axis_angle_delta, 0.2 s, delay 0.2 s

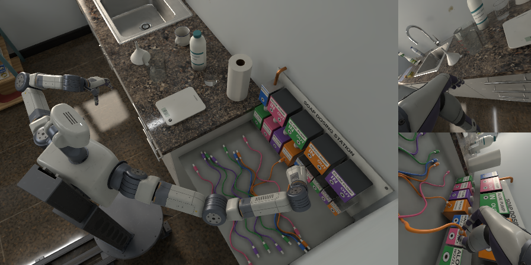R 430 -809 172, 45 -39 -80, 71 70 6, 3, tips 14 34 124, 16 58 125, 6 45 63, -10 41 57, -21 41 51. L 401 199 202, 0 0 -100, -100 0 0, 96, tips 15 12 123, 21 -106 124, 4 -106 125, -13 -107 122, -28 -104 102. Base. Camera -152 -688 1375, 42 26 -87, 47 -88 -4

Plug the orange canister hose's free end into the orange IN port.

right position: 4.1 2.9 5.4; rotation: -0.72 -0.12 0.69 17.4; gripper: 0.0; thumb: 0.5 2.5 -1.0; index: 0.4 -2.3 -1.0; middle: 0.0 0.0 0.0; ring: -0.1 0.1 -0.1; little: 0.0 0.0 -0.1
left position: 0.0 0.0 0.0; rotation: -0.93 -0.04 -0.36 0.1
base: 0.0 0.0 0.0
